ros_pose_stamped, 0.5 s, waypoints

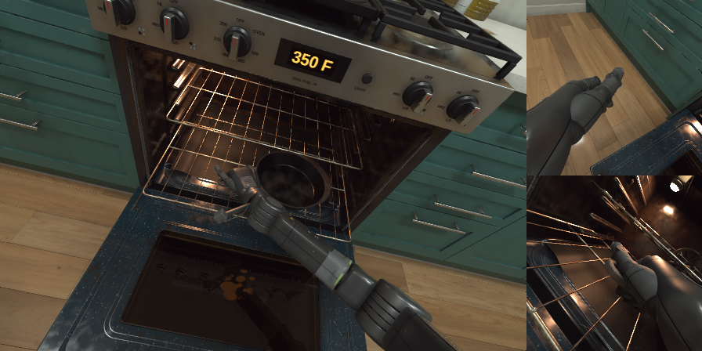R 751 -286 88, 48 -5 -88, 88 -4 48, 0, tips 58 101 76, 22 47 71, 5 45 73, -11 41 71, -30 57 81. L 529 227 285, 39 -56 -73, -69 -70 18, 0, tips 65 -96 80, 23 -81 105, 5 -84 111, -13 -79 106, -32 -68 91. Base. Head -28 22. Camera 323 -45 693, 53 -43 -73, -41 -89 22
right_pose: {position: {x: 0.7507, y: -0.2862, z: 0.0884}, orientation: {x: 0.703, y: 0.666, z: 0.162, w: 0.189}}
right_gripper: {position: 0.0000}
right_thumb: {thumb_x: 0.0582, thumb_y: 0.1011, thumb_z: 0.0760}
right_index: {index_x: 0.0221, index_y: 0.0466, index_z: 0.0713}
right_middle: {middle_x: 0.0053, middle_y: 0.0452, middle_z: 0.0726}
right_ring: {ring_x: -0.0113, ring_y: 0.0407, ring_z: 0.0714}
right_little: {little_x: -0.0298, little_y: 0.0574, little_z: 0.0814}
left_pose: {position: {x: 0.5295, y: 0.2274, z: 0.2849}, orientation: {x: 0.872, y: -0.323, z: 0.300, w: 0.213}}
left_gripper: {position: 0.0000}
left_thumb: {thumb_x: 0.0646, thumb_y: -0.0956, thumb_z: 0.0797}
left_index: {index_x: 0.0229, index_y: -0.0807, index_z: 0.1051}
left_middle: {middle_x: 0.0048, middle_y: -0.0837, middle_z: 0.1112}
left_ring: {ring_x: -0.0130, ring_y: -0.0786, ring_z: 0.1056}
left_little: {little_x: -0.0317, little_y: -0.0683, little_z: 0.0911}
base: {forward: 0.0000, left: 0.0000, turn_left: 0.000}
head: {pan: -0.484, tilt: 0.391}

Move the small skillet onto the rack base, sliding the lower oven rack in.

right_pose: {position: {x: 0.7358, y: -0.2807, z: 0.1218}, orientation: {x: 0.689, y: 0.681, z: 0.116, w: 0.221}}
right_thumb: {thumb_x: 0.0643, thumb_y: 0.0953, thumb_z: 0.0801}
right_index: {index_x: 0.0222, index_y: 0.0474, index_z: 0.0667}
right_middle: {middle_x: 0.0052, middle_y: 0.0483, middle_z: 0.0648}
right_ring: {ring_x: -0.0120, ring_y: 0.0463, ring_z: 0.0609}
right_little: {little_x: -0.0297, little_y: 0.0559, little_z: 0.0798}
left_pose: {position: {x: 0.5284, y: 0.2279, z: 0.2846}, orientation: {x: 0.872, y: -0.323, z: 0.300, w: 0.214}}
left_thumb: {thumb_x: 0.0646, thumb_y: -0.0957, thumb_z: 0.0796}
left_index: {index_x: 0.0229, index_y: -0.0807, index_z: 0.1045}
left_middle: {middle_x: 0.0052, middle_y: -0.0837, middle_z: 0.1107}
left_ring: {ring_x: -0.0137, ring_y: -0.0781, ring_z: 0.1060}
left_little: {little_x: -0.0318, little_y: -0.0683, little_z: 0.0911}
base: {forward: 0.0001, left: -0.0001, turn_left: 0.000}
head: {pan: -0.482, tilt: 0.391}
